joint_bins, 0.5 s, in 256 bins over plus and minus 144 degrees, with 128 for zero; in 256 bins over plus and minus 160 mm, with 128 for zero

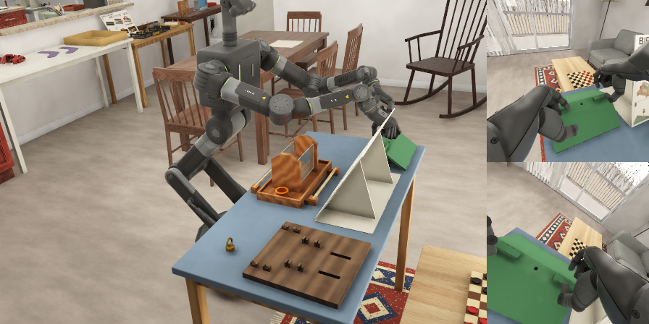R joints 72 0 -55 48 31 -67 43, 690 2 102, 0 10 -99, 100 -1 0, 15, tips 17 25 107, 17 68 108, 7 43 74, -10 40 66, -21 39 59. L joints 50 25 -25 78 57 -66 30, 632 141 136, -2 -61 -79, -100 3 1, 19, tips 15 -23 125, 15 -70 125, 6 -43 74, -10 -40 66, -21 -39 60. Torso joints 271. Base. Camera 1033 -1690 860, -46 77 -44, 88 48 -8

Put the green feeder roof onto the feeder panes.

128 128 128 128 128 128 128 41 128 128 128 128 128 128 128 128 128 128 128 128 128 128 128 132 126 129 117 131 130 121 20 128 124 127 128 132 127 128 128 127 128 128 128 128 128 127 128 128 128 128
